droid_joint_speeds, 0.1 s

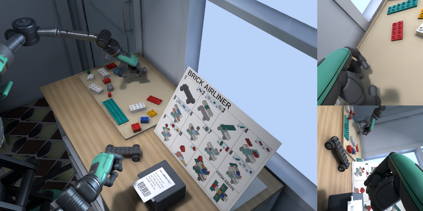R joints 50 60 -34 116 104 -44 -74, 534 -113 963, 61 35 -71, -14 93 34, 0, tips 21 44 80, 17 48 125, 6 44 75, -10 40 66, -22 39 60. L joints 92 83 -84 96 80 -52 15, 559 442 879, -1 -1 -100, -100 3 1, 23, tips 17 -20 106, 17 -73 108, 6 -43 74, -10 -40 66, -22 -40 59. Torso joints 187. Base. Camera 622 -628 1717, 4 72 -69, 100 -6 0

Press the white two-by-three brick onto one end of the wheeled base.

[0.00, 0.00, 0.00, -0.01, 0.00, 0.00, 0.00, 1.00, 0.000, 0.000, 0.000, 0.000, 0.000, 0.000, 0.000, 0.000, 0.000, 0.000, 0.000, 0.000, 0.000, 0.000, 0.000, -0.06, -0.08, 0.10, -0.60, -0.32, -0.13, 0.58, 0.76, 0.000, 0.000, 0.000, 0.000, 0.000, 0.000, 0.000, 0.000, 0.000, 0.000, 0.000, 0.000, 0.000, 0.000, 0.000, 0.000, 0.000, 0.000, 0.00]
